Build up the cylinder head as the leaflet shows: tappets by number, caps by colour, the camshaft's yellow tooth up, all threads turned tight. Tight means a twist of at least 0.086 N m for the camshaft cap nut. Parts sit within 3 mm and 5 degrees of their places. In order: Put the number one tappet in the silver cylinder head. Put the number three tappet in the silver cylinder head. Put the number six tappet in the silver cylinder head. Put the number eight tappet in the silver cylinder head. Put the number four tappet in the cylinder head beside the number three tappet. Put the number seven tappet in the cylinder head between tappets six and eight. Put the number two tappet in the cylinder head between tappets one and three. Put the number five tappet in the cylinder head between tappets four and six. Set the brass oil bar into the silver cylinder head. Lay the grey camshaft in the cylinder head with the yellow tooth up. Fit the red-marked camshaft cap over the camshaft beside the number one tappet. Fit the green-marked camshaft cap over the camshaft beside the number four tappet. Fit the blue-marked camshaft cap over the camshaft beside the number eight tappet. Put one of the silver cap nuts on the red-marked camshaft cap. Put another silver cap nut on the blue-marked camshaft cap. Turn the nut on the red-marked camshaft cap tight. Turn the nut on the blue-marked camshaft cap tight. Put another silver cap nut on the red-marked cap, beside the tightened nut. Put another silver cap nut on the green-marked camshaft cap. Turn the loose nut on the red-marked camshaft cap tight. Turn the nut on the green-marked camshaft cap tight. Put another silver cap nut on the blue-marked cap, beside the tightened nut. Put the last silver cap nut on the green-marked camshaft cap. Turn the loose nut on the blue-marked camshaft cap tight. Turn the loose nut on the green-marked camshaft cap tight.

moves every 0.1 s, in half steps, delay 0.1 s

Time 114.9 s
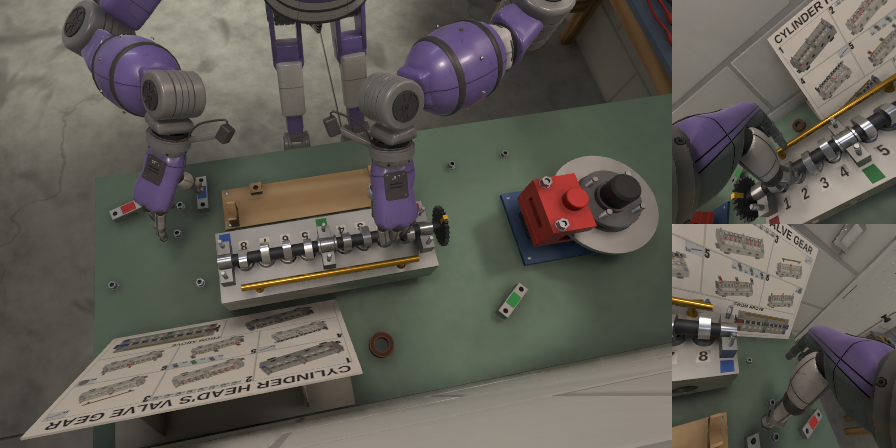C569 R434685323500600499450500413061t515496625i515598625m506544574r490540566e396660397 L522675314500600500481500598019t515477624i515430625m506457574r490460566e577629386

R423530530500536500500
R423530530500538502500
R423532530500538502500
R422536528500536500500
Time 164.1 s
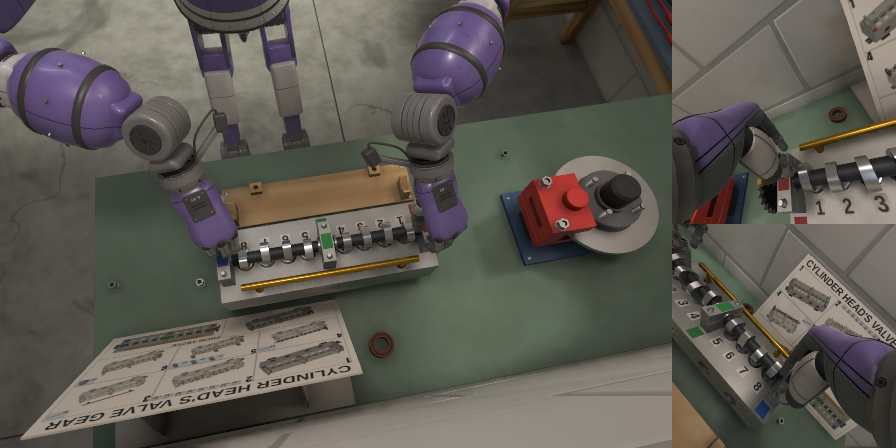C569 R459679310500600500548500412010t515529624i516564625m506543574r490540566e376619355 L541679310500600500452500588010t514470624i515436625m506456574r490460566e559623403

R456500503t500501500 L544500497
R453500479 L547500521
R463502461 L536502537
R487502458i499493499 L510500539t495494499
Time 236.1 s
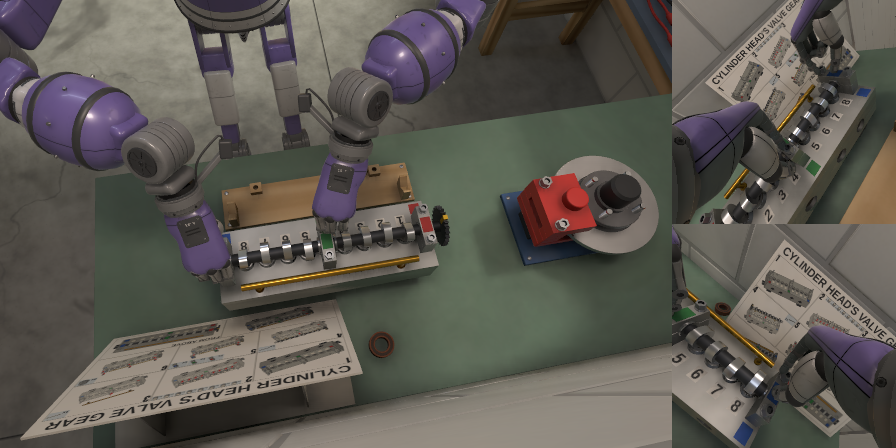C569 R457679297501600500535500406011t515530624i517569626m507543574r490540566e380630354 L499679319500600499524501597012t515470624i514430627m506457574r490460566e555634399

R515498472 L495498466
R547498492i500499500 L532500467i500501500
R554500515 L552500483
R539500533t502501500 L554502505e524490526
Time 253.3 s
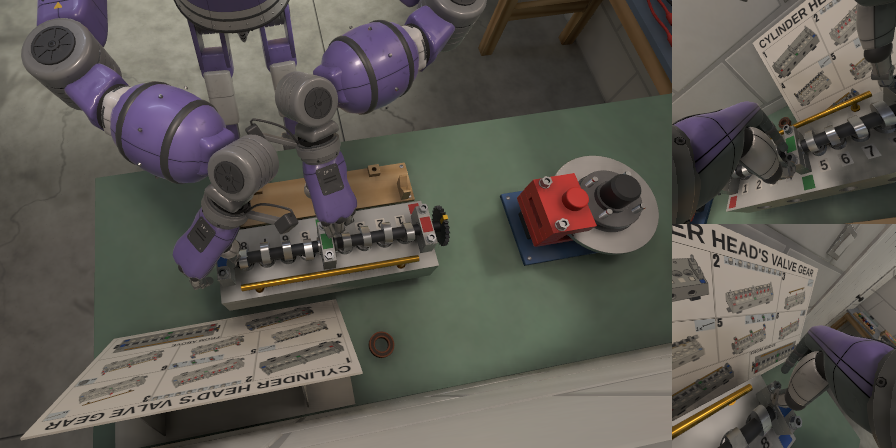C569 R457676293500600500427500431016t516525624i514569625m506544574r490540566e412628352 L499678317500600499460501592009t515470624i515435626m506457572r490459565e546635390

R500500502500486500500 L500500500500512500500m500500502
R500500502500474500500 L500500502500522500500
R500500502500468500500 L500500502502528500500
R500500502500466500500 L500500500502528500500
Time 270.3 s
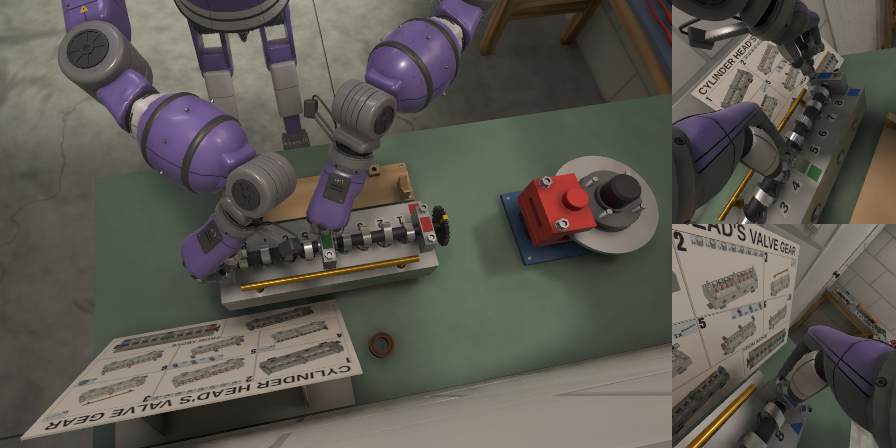C569 R458680294500600500413500451000t511538624i516558625m507545563r490544555e422631354 L499680317500600500536500593000t516463624i516442625m506455562r490457556e554635398

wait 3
R498498500500500500500t514532484i505473487 L500500500500498500500t498471486i506532483
R498498500500498500500t505510497i501492497 L498498498t499491497i502510497
Rt500499500i500501500 L498498498500498500500t500501500i500499500
R500500500500498500500t500499500i500501500 L500498500500496500500t500501500i500498500
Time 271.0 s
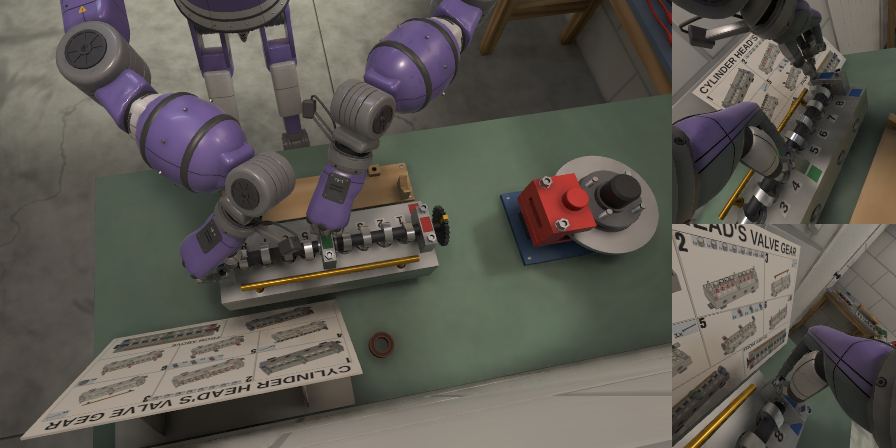C569 R458680294500600500413500450001t511536624i516559625m507545563r490544555e421631354 L499680316500600500535500594002t517465624i516442625m506455562r490457556e554635398

R500498500500496500500t500499500i500501500 L500498500t499501500i499498500
R500496500t501499500i500502500 L500496500500496500500i499498500
R500492500500496500500t501497499i500503499 L500494500t499502499i500497500
R500492500i500503500 L500492500i500498500
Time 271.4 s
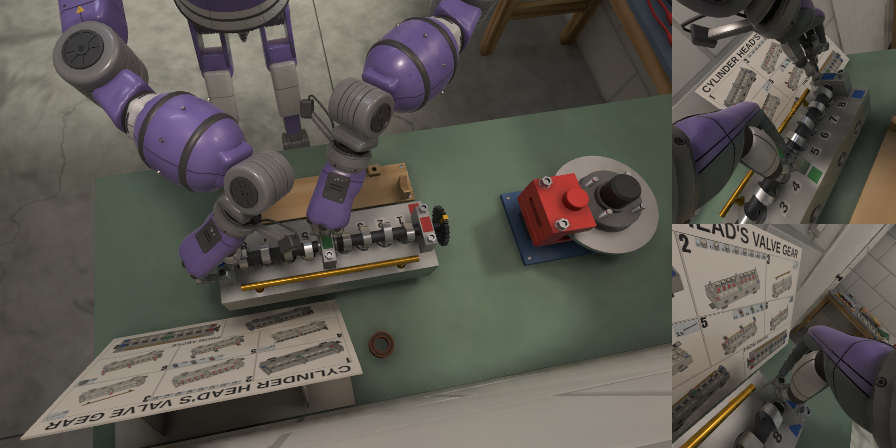C569 R458679294500600500414500449004t511534624i516562625m507545563r490544555e420631354 L499679316500600500532500595005t516467625i515439625m506455562r490457556e554635398

R500494500t501497500i500501500m500500501r500499501 L500494500t500502499i501500500
Rt502497501i499500501m500499505r500498505 Lt500503500i500501500m500501504r500502504
Rt502498501m500499506r500497506 Lt499502501i499500500r500503506
Rt502499500r500498507 Li499499500m500501508r500503507
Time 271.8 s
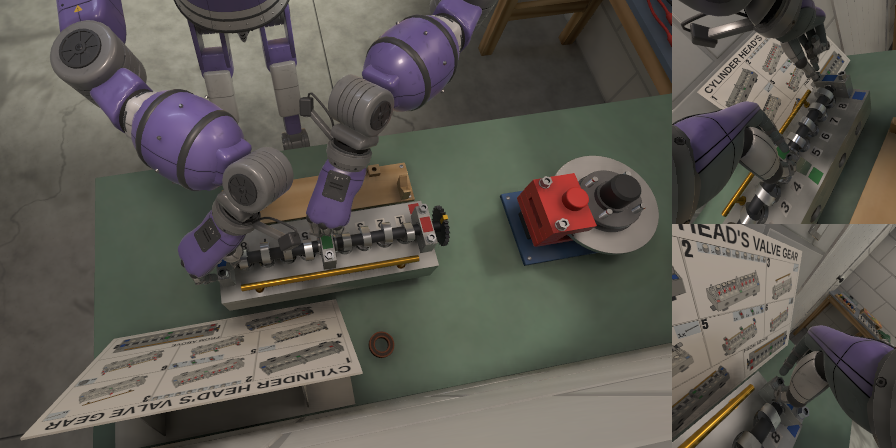C569 R458678294500600500415500448009t513530624i516564625m507544566r490542559e420630354 L499678316500600500532500595008t516470624i516438625m506456564r490458558e554634398

R500496500m500498504r500499505 L500498500m500500505r500501506
R498482502500494500500t501500500m500498504r500500504 L500488500m500500503r500500504
R497468507500484500500t501497501i500503500 L502476500500498500500t500502500i500497500m500500502
R495468513500472500500t501493501i500507500 L509474502500494500500t500507500i500493500m500500502r500500501
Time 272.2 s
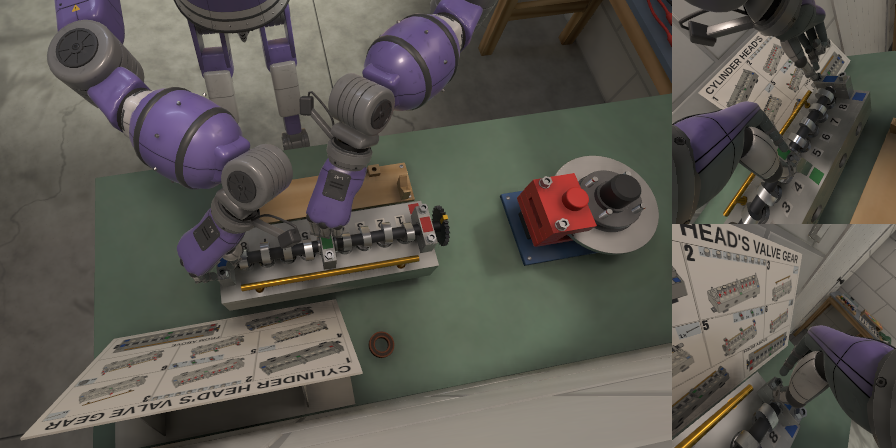C569 R458676294500600500416500445008t514530624i516564626m507542571r490540565e419630354 L499677316500600500532500595009t515471625i515436625m507457570r490460565e554634398

R493480518500464500500m499501501 L515480505502488500500m500500502r500500501
R493488518500462500500i499504500m499501501 L524486505500484500500m500500502
R493488518500460500500m500501501 L527488504500482500500m500500502
R494488520502460500500m500501502 L529490504500480500500
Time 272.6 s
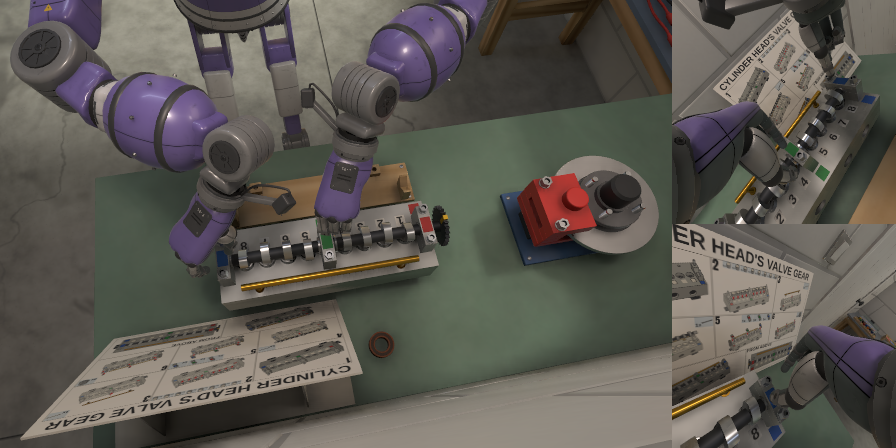C569 R457672298500600499433499426018t515523625i515570626m506543573r490540566e408629352 L503673317500600500523500597019t515477625i515430625m507457573r490460566e555632399

R494488520502460500500e447490499 L526490505500480500500
R493488518500460500500 L527490504500482500500
R493486518500460500500 L527490504500482500500
R494490520502460500500 L527492504500482500500
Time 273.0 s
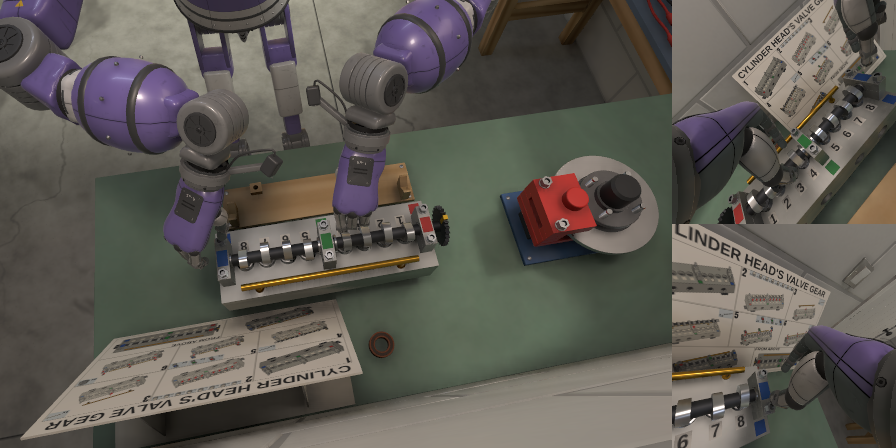C569 R455669302500600499457499410019t515523625i515571626m506543574r490540566e397627351 L508671318500600500510500599020t515477625i515429625m507457574r490460566e557631401

R493488518502460500500 L526490505500482500500
R492488518500462500500 L526490505500482500500
R492488518500462500500 L527490504500480500500
R493488518500460500500e455490509 L527490504500480500500
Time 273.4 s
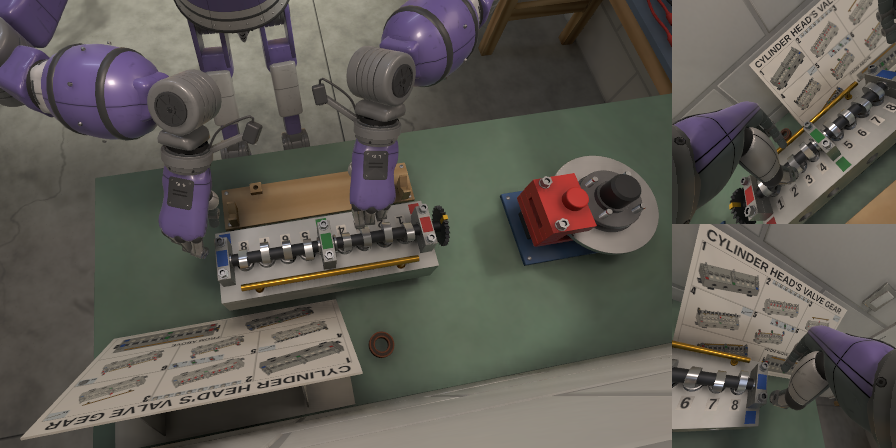C569 R454667306500600499483499401019t515523625i515571626m506543574r490540566e387627352 L514669319500600500497500600020t515477625i515429625m507457574r490460566e559630403

R493488518500460500500 L527490504500482500500
R493486518500460500500 L527490504502482500500
R493488518502462500500 L526490505502482500500
R494492511502476500500 L517492503
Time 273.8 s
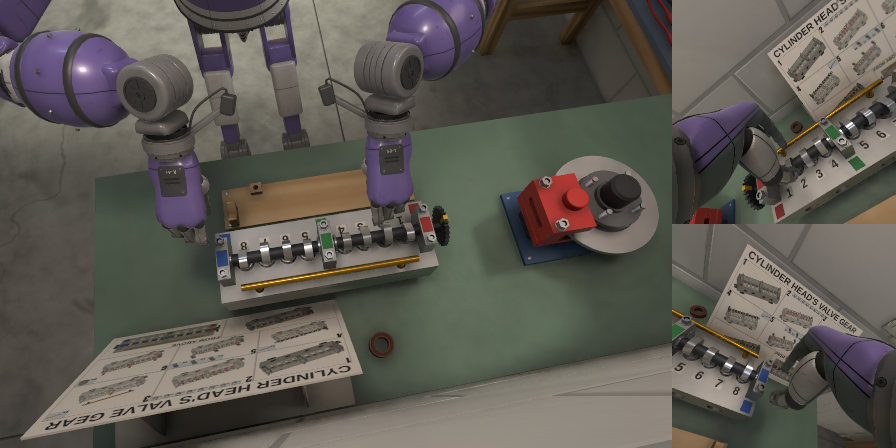C569 R453664309500600499512499401019t515523625i515571626m506543574r490540566e378626355 L519667320500600501483499599020t515477625i515429625m507457574r490460566e560629405

hold
L502500500500500498500
hold
hold
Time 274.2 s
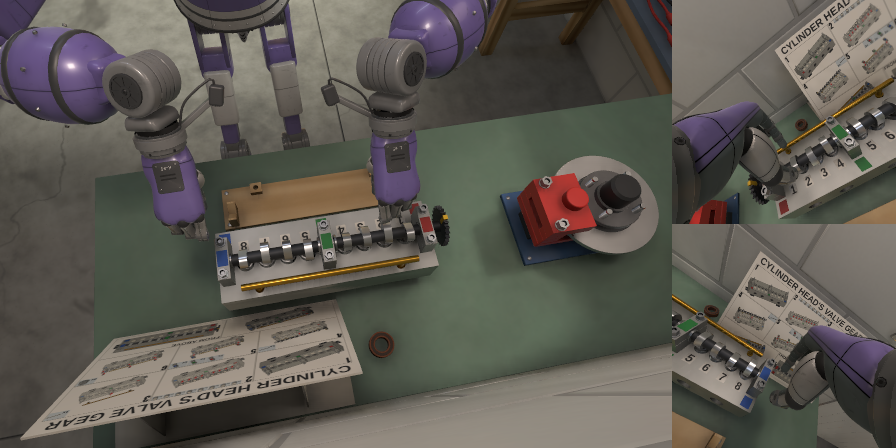C569 R452663310500600500519500402019t515523625i515571626m506543574r490540566e375626356 L521666320500600500480500598020t515477625i515429625m507457574r490460566e560629405

hold
hold
hold
hold
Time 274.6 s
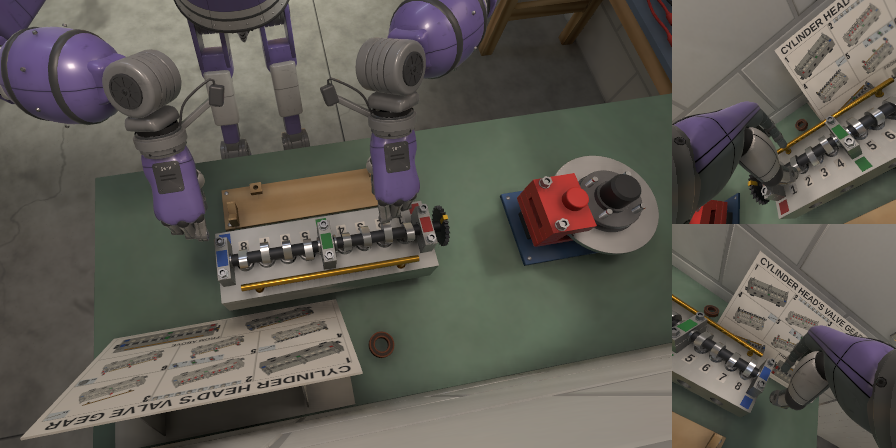C569 R452663310500600500519500402019t515523625i515571626m506543574r490540566e375626356 L521666320500600500480500598020t515477625i515429625m507457574r490460566e560629405

hold
hold
hold
hold
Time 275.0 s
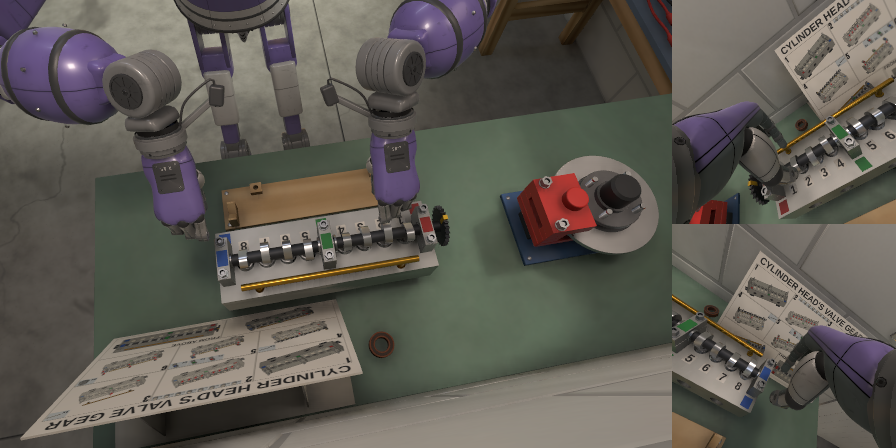C569 R452663310500600500519500402019t515523625i515571626m506543574r490540566e375626356 L521666320500600500480500598020t515477625i515429625m507457574r490460566e560629405

done
